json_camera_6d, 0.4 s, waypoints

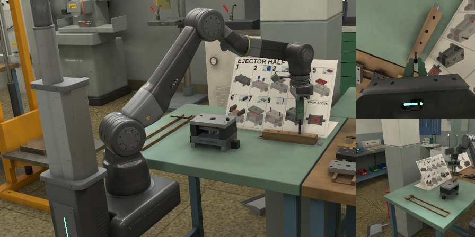R 439 -12 1659, 8 95 31, 1 -31 95, 11. Base. Camera 652, -8 -95 -31
{"arm": {"position": [0.439, -0.012, 1.659], "rotation": [-0.997, 0.073, 0.036, 0.011, -0.315, 0.949], "gripper": 0.011}, "base": [0.000, 0.000, 0.000]}

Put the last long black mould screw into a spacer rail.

{"arm": {"position": [0.404, -0.055, 1.672], "rotation": [-0.954, 0.166, -0.250, -0.289, -0.280, 0.916], "gripper": 0.000}, "base": [0.000, 0.000, 0.000]}
